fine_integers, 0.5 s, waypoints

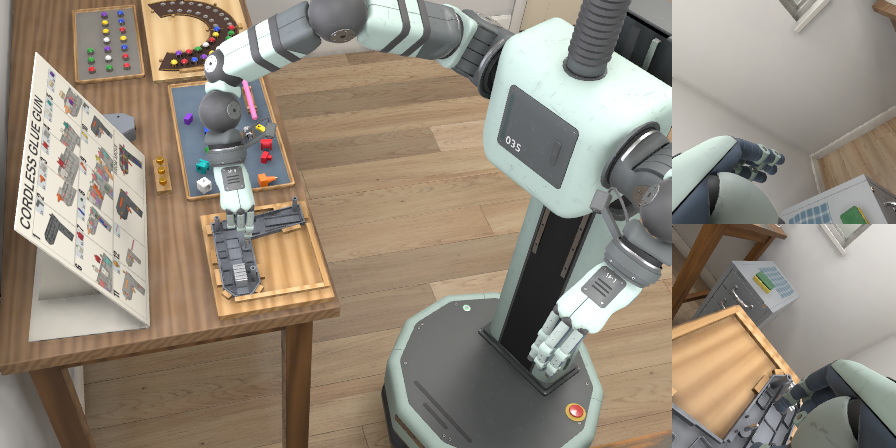R 528 -256 73, -1 0 -100, 37 93 0, 20, tips 13 17 104, 13 62 106, 5 36 62, -9 34 55. L 419 309 305, 0 0 -100, -100 0 0, 81, tips 13 10 103, 18 -89 104, 3 -89 105, -11 -90 102. Base. Camera 1007 569 1096, -44 -53 -73, -80 60 4
52844,-25639,7325,-5955,-30696,-30,2001,1279,1662,10423,1276,6225,10552,537,3621,6219,-871,3407,5501,41853,30932,30529,22171,-22221,0,8060,1261,1029,10332,1774,-8899,10427,337,-8949,10526,-1056,-9013,10209,0,0,0

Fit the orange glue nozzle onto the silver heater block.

41307,-39046,7173,-4334,-31032,153,1773,1280,1744,10473,1236,6033,10518,536,3627,6237,-874,3423,5450,41838,30803,30569,22178,-22227,-24,8060,1259,1028,10332,1776,-8900,10427,337,-8949,10526,-1057,-9013,10209,3,7,3
